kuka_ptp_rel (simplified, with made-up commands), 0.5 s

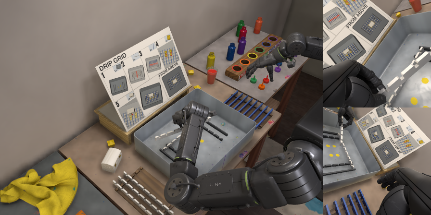R joints -8 76 7 123 78 -60 0, 433 -329 240, 0 0 -100, 86 51 0, 81, tips 13 -10 103, 18 89 104, 3 90 105, -11 90 102, -24 88 86. L joints 45 26 -60 102 28 -74 41, 532 37 137, -2 0 -100, -94 34 1, 2, tips 12 -33 105, 20 -47 105, 5 -47 106, -8 -35 47, -18 -35 43. Torso joints 804. Base. Camera 14 691 1060, 50 -51 -70, -71 -70 0

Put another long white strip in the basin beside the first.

R: PTP_REL {A1 0.09, A2 0.08, A3 0.01, A4 0.13, A5 0.00, A6 -0.08, A7 0.17}
L: PTP_REL {A1 -3.91, A2 -12.84, A3 -3.67, A4 -17.52, A5 -15.98, A6 1.06, A7 16.88}
L: GRIP(0.0)
